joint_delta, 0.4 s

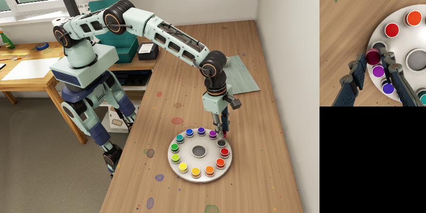R joints 2 69 3 47 -5 56 11, 747 -19 86, 14 -2 -99, -18 -98 0, 28. Torso joints 417. Base. Camera 929 -554 745, -49 56 -67, 83 53 -17

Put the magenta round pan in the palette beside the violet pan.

R508522497485499490493490
